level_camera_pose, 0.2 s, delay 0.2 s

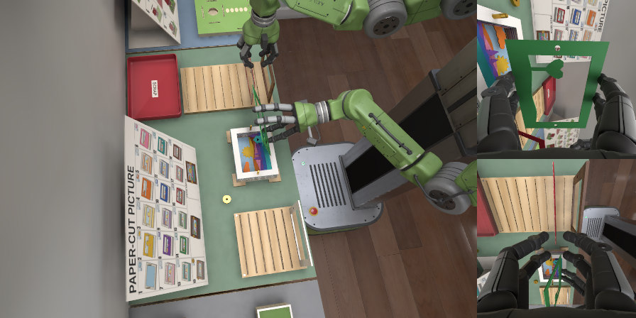R 87 728 580, 0 100 0, 99 0 14, 21, tips 19 -19 146, 18 18 147, -18 18 146, -18 -18 147. L 108 778 387, -95 30 -12, -30 -95 -3, 125, tips 18 71 147, 18 -70 148, -18 -70 148, -18 71 148. Base. Camera 941, 4 94 34, 100 -5 0
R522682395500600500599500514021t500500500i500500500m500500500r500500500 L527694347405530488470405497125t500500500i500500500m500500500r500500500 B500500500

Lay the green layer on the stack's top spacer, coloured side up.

R520691413500600500599500514019t500501500i500499500m500499500r500501500 L527695341419558489443418492110t500482504i500529506m500528505r500471506
